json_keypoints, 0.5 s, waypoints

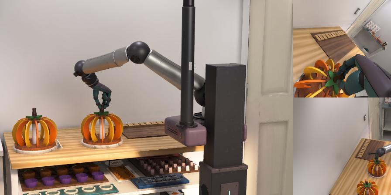R 505 360 193, 2 -4 -100, 34 -94 4, 8, tips 14 34 123, 25 56 125, 7 58 125, -10 43 56, -22 42 51. Base. Camera -1805 968 637, 93 -34 -17, -34 -94 0
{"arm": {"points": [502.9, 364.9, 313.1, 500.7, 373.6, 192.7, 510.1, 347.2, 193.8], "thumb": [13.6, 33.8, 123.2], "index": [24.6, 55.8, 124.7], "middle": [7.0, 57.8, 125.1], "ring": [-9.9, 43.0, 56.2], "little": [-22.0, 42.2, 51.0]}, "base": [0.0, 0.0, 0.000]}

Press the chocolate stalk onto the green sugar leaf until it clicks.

{"arm": {"points": [504.4, 365.1, 317.8, 503.0, 370.5, 197.5, 509.8, 351.6, 198.2], "thumb": [16.6, 50.7, 117.3], "index": [21.5, 47.8, 121.7], "middle": [6.1, 47.7, 120.4], "ring": [-10.0, 43.2, 56.1], "little": [-21.7, 42.3, 51.0]}, "base": [-0.1, -0.1, 0.000]}
